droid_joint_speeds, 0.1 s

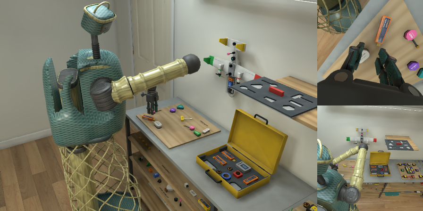R joints 105 -5 63 118 -90 -59 -17, 408 229 122, 1 -1 -100, 69 72 0, 42. Torso joints 792. Base. Camera 80 -1703 1188, 17 87 -46, 98 -20 -2

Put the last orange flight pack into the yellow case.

[-0.06, -0.27, 0.05, -0.18, 0.03, -0.01, 0.04, 0.63, 0.001, 0.000, 0.000, 0.00]
